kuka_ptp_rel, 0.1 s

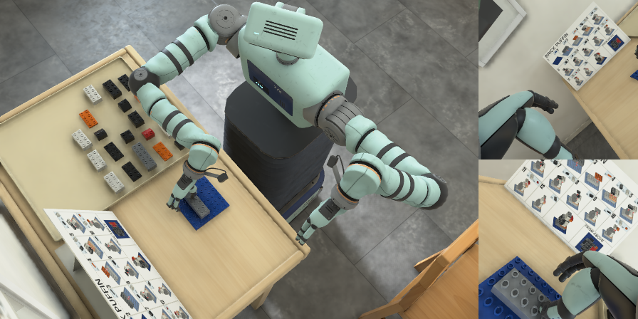R joints 92 27 -69 100 82 -112 133, 519 60 892, 0 10 -99, 100 -8 -1, 43, tips 12 12 104, 18 68 105, 4 67 105. L joints 4 100 54 113 138 -117 71, 396 395 1149, 0 0 -100, -100 0 0, 81, tips 13 10 103, 18 -89 104, 3 -90 105. Torso joints 170. Base. Camera 876 514 2324, -36 -28 -89, -72 69 7

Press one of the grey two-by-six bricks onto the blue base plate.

R: PTP_REL {A1 -0.13, A2 -0.10, A3 -0.12, A4 0.00, A5 -0.18, A6 0.05, A7 0.08}
R: GRIP(44.1)
L: PTP_REL {A1 0.00, A2 0.07, A3 -0.13, A4 -0.12, A5 -0.08, A6 0.16, A7 -0.16}
